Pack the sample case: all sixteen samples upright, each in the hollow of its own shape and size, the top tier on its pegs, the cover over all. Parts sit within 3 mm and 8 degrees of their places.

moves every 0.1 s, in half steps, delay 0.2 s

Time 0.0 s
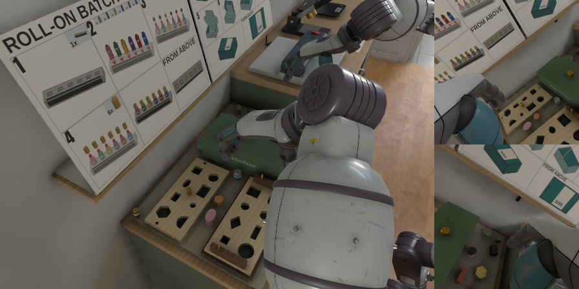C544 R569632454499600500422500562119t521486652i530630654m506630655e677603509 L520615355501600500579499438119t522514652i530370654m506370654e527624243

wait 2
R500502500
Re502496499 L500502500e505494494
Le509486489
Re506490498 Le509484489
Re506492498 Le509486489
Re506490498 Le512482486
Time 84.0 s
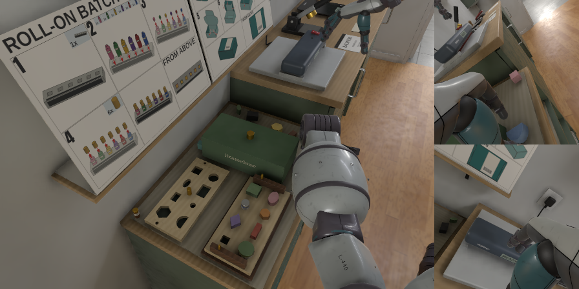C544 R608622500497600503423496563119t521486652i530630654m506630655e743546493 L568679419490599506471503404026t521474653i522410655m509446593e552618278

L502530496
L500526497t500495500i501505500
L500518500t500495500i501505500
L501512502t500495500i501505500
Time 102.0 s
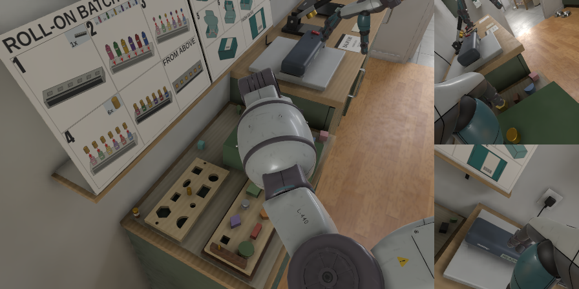C544 R608623500497600503423496563119t521486652i530630654m506630655e743546493 L542656423501600498453498412084t522514652i522375654m508445593e540605291

L473508504501500504500t500496501i499505500
L461512508502500506500t500493501i500507500
L454514511504498509500t500491501i500507499
L447514511505498514500t500490501i500506499
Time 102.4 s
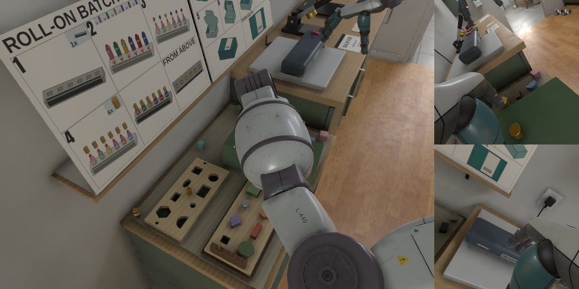C544 R608623500497600503423496563119t521486652i530630654m506630655e743546493 L538657424499600498453498412078t522511652i521381656m508445593e540605291

L442512512506498515500t500489500i500507499
L439510514508498519500t500489500i500508500
L440508516509498520500t500489500i500510500
L440504516512498524500t500490500i500510500e496494498
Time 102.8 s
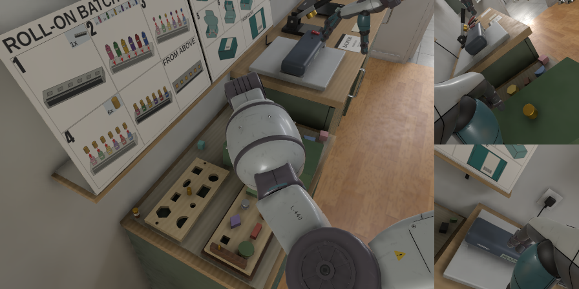C544 R608623500497600503423496563119t521486652i530630654m506630655e743546493 L527660426491600502454497411060t522498653i522390655m508445593e540604293

L441500517514496527500t500489500i500511500e495494493
L441500517515496528500t499490500i500511500
L442502519515496528500t500490500i501510500
L442506519515496528500t500491500i500505500
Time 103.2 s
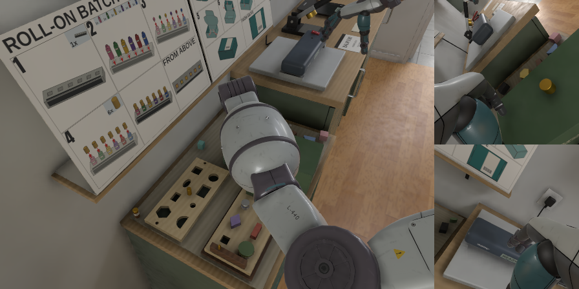C544 R607623500497600503423496563119t521486652i530630654m506630655e743546493 L514661430475596510456497410041t522485653i522403655m508445593e539603293

L443510521515496528500t500501500
L446518521515496524500t500496499i501508499m500500498
L447524523513496522500t500499500i500502500m500500501
L450534523513498518500t500495500m500500501
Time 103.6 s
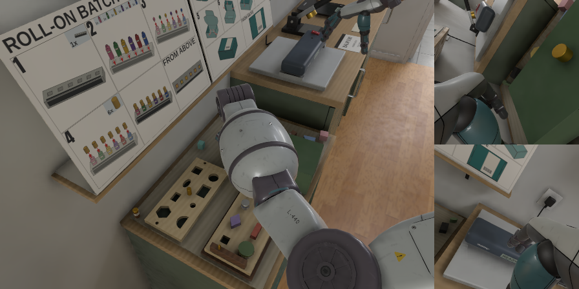C544 R608623500497600503423496563119t521486652i530630654m506630655e743546493 L501662435457588518459499409030t521478653i522410655m508446593e540605293

L452538522510498515500t500497500i500501500m500500501
L455540522510498510500t501491498i501509498m500500497
L461542521507498507500t500499500i500499500m501500500
L467540516506498505500m500500501
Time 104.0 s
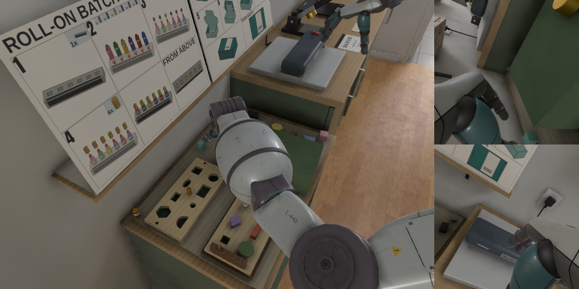C544 R608623500497600503423496563119t521486652i530630654m506630655e743546493 L490668440448582524460501408024t521474653i523413655m508446593e542608296

L476536515
L484528509
L490520507501500502500
L497512502
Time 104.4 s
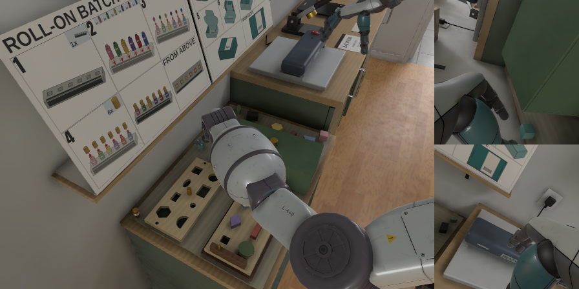C544 R607623500497600503423496563119t521486652i530630654m506630655e743546493 L484676443445579527461504408024t522473653i523412655m508446593e544610302

hold
L500500500
hold
L499502498t500498500i500502500
L499512498t500495500i500505500
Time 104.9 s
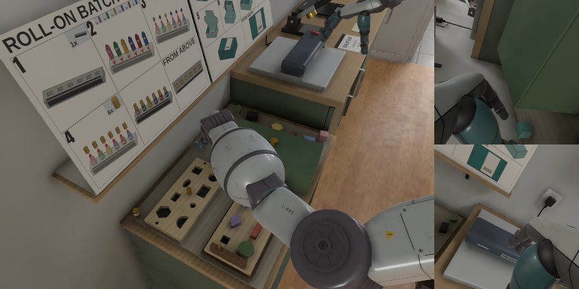C544 R608623500497600503423496563119t521486652i530630654m506630655e743546493 L483678444445579527461504408024t522473653i523411655m508446593e544611304

L499522498t500495500
L500526500t500495500i501505500
L499524498t500496500i501505500
L500518500501500502500t500496500i501505500
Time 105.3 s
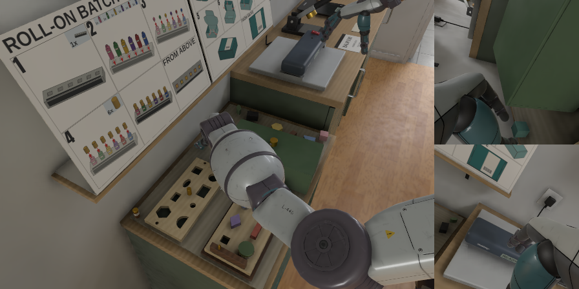C544 R608623500497600503423496563119t521486652i530630654m506630655e743546493 L483681444445579527461504408017t522468653i523416655m508446593e545611305

L500512500t500496500i500505500
L500508500t500496500i500505500
Lt499496500i500505500
Lt499496500i500505500
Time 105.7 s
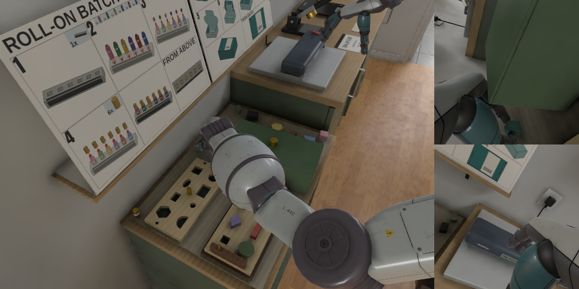C544 R608623500497600503423496563119t521486652i530630654m506630655e743546493 L483684444444578527461504408010t522464653i524422655m508446593e546613306

Lt500499500i500501500
Lt501496499i501504499m500500499
L500500500t501493497i501508497m500501496
L500498500t501491497i501509497
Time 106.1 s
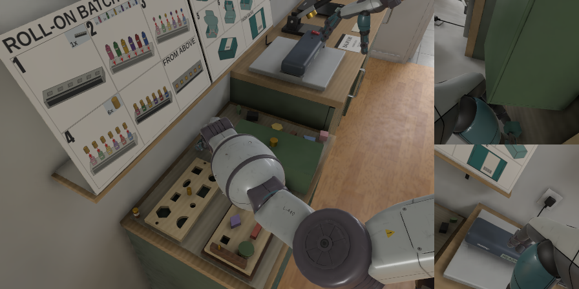C544 R608623500497600503423496563119t521486652i530630654m506630655e743546493 L483684444444578527461504408007t521462654i524424655m508446593e546613306

L500492500m500500496
L502480499t501490498i501509498m500500496
L503464490500494500500m500500496
L505454477500488500500m500500496
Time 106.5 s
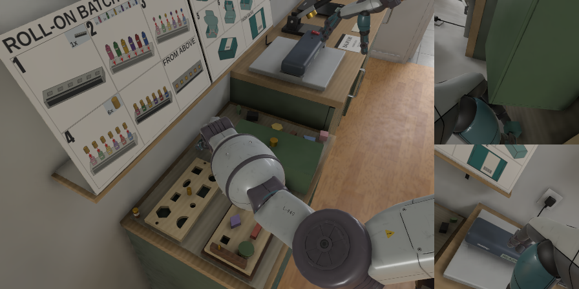C544 R607623500497600502423496563119t521486652i530630654m506630655e743546493 L483683444444578527461504408005t521461653i524426655m508446588e546613305

L512454452500478500500
L518458428500468500500m500500496
L521466412500458500500
L522474403500452500500m500500496
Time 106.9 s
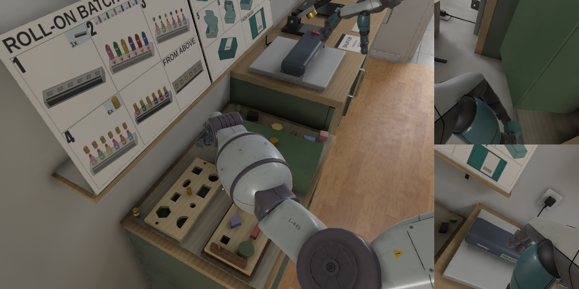C544 R607623500497600502423496563119t521486652i530630654m506630655e743546493 L485675437442579521471504404005t521461653i524425655m508446584e546614298

L523484398498450501500e567558435
L522490396500448503500m500499498e568554444
L520496397500446503500e570550453
L523502398498446501500
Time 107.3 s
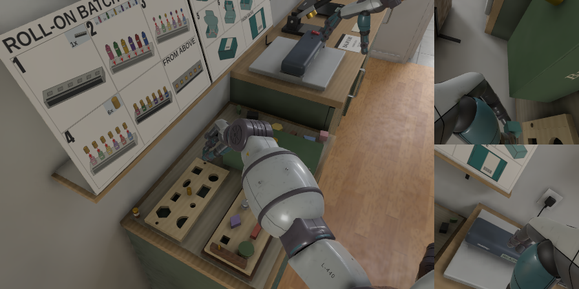C544 R608623500496600502423496563119t521486652i530630654m506630655e743546493 L489670417439579502503504400005t521461653i524425655m509446580e557624283

L525504397498448501500
L525506397498448501500
L523508398498448501500
L523506398496450501500
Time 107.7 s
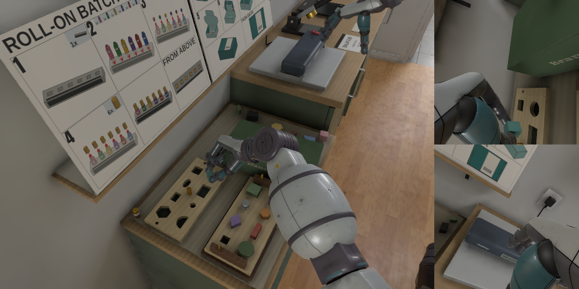C544 R608623500496600502423496563119t521486652i530630654m506630655e743546493 L494670395442579481538505408005t521461653i524425655m509445579e571633273

L523508398496450501500
L522508396496450501500e547520479
L522514401497452500500e543516481
L520518407497456500500e540514484
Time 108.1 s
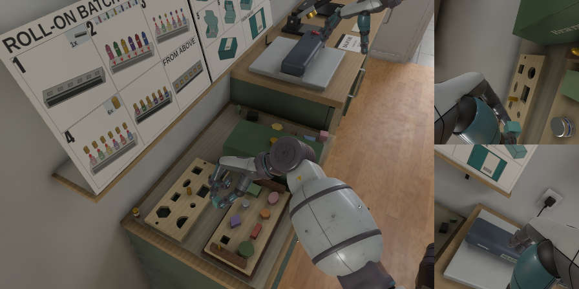C544 R608623500496600502423496563119t521486652i530630654m506630655e743546493 L499671373452579462567505426005t521461653i524425655m509445579e583639267

L516528430497466500500
L512534455497478500500
L505526479
L503514493497496500500
